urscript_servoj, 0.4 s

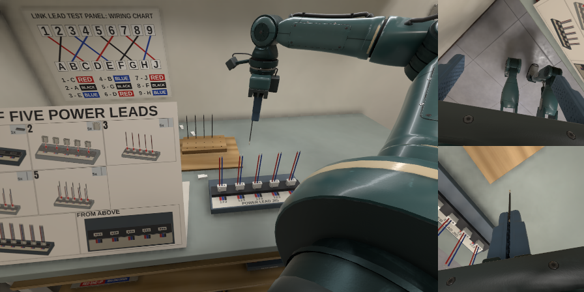R joints -6 114 11 97 114 -90 -22, 382 -470 166, 1 1 -100, 54 -84 -1, 1. L joints 140 38 -120 85 -53 98 -141, 460 233 269, 0 0 -100, 0 -100 0, 110. Torso joints 260. Base. Head -43 35. Camera 94 -59 405, 60 -55 -58, -68 -73 0
servoj([-0.1009, 1.9822, 0.1864, 1.6970, 1.9978, -1.5772, -0.3758]) # right
rq_move(252) # right
servoj([2.4406, 0.6668, -2.0907, 1.4823, -0.9294, 1.7140, -2.4569]) # left
rq_move(0) # left
set_torso([0.260])
set_base([0.000, 0.000, 0.0000])
set_head([-0.7456, 0.6132])

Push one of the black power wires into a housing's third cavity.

servoj([0.4898, 1.9616, -0.2916, 1.9399, 1.9793, -1.6427, -0.3320]) # right
rq_move(254) # right
servoj([2.4427, 0.6683, -2.0907, 1.4851, -0.9304, 1.7136, -2.4558]) # left
